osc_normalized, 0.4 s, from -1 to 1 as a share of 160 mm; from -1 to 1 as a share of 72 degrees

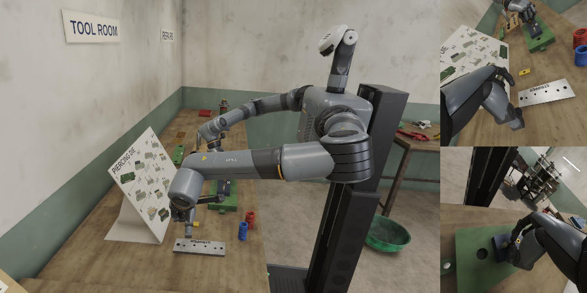R 432 -78 57, -1 1 -100, -73 68 1, 2, tips 18 31 108, 25 55 110, 6 45 63, -14 43 56. L 515 363 109, -2 3 -100, -37 93 3, 35, tips 17 -12 112, 27 -82 113, 6 -44 75, -13 -40 67. Base. Camera 385 976 633, 7 -92 -38, -99 -10 6

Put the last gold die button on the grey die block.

[-0.008, -0.019, 0.003, 0.000, 0.000, 0.000, 1.00, 0.000, 0.000, 0.000, 0.000, 0.000, 0.000, 0.000, 0.000, 0.000, 0.000, 0.000, 0.000, 0.000, 0.000, 0.000, 0.000, 0.000, 0.000, 0.27, 0.000, 0.000, 0.000, 0.000, 0.000, 0.000, 0.000, 0.000, 0.000, 0.000, 0.000, 0.000, 0.000, 0.000, 0.000]
